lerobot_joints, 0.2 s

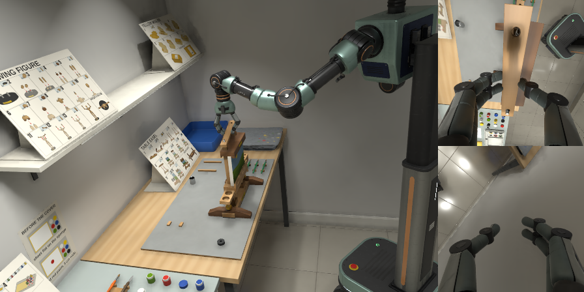R joints 17 6 114 -2 -106 8, 552 -289 361, 43 -13 -89, 88 -14 45, 36, tips 0 -27 146, 12 26 146, -12 26 146. L joints 25 55 77 51 -107 28, 475 585 367, 1 0 -100, -78 -63 -1, 22, tips 0 19 144, 12 -20 146, -12 -20 145. Torso joints 931. Base. Camera -712 1452 992, 75 -51 -42, -61 -78 -15
{"right_j1.pos": 17.2, "right_j2.pos": 5.6, "right_j3.pos": 114.4, "right_j4.pos": -2.3, "right_j5.pos": -105.8, "right_j6.pos": 8.1, "right_grip.pos": 29, "right_thumb_x.pos": 0.0, "right_thumb_y.pos": -27.5, "right_thumb_z.pos": 145.8, "right_index_x.pos": 11.5, "right_index_y.pos": 25.9, "right_index_z.pos": 146.4, "right_middle_x.pos": -11.5, "right_middle_y.pos": 25.9, "right_middle_z.pos": 146.2, "left_j1.pos": 25.0, "left_j2.pos": 55.2, "left_j3.pos": 77.2, "left_j4.pos": 51.0, "left_j5.pos": -106.9, "left_j6.pos": 27.7, "left_grip.pos": 18, "left_thumb_x.pos": 0.0, "left_thumb_y.pos": 19.3, "left_thumb_z.pos": 144.1, "left_index_x.pos": 11.5, "left_index_y.pos": -19.6, "left_index_z.pos": 145.6, "left_middle_x.pos": -11.5, "left_middle_y.pos": -20.3, "left_middle_z.pos": 145.3, "t1.pos": 930.8, "forward.pos": 0.0, "left.pos": 0.0, "turn_left.pos": 0.0}

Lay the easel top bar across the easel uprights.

{"right_j1.pos": 17.2, "right_j2.pos": 5.6, "right_j3.pos": 114.3, "right_j4.pos": -2.2, "right_j5.pos": -105.8, "right_j6.pos": 8.1, "right_grip.pos": 29, "right_thumb_x.pos": 0.0, "right_thumb_y.pos": -27.4, "right_thumb_z.pos": 145.8, "right_index_x.pos": 11.5, "right_index_y.pos": 26.2, "right_index_z.pos": 146.1, "right_middle_x.pos": -11.5, "right_middle_y.pos": 26.4, "right_middle_z.pos": 146.1, "left_j1.pos": 25.5, "left_j2.pos": 55.1, "left_j3.pos": 77.3, "left_j4.pos": 50.6, "left_j5.pos": -107.4, "left_j6.pos": 27.8, "left_grip.pos": 6, "left_thumb_x.pos": 0.0, "left_thumb_y.pos": 0.8, "left_thumb_z.pos": 136.8, "left_index_x.pos": 11.5, "left_index_y.pos": -6.5, "left_index_z.pos": 141.6, "left_middle_x.pos": -11.5, "left_middle_y.pos": -2.4, "left_middle_z.pos": 137.5, "t1.pos": 930.8, "forward.pos": 0.1, "left.pos": 0.2, "turn_left.pos": 0.0}
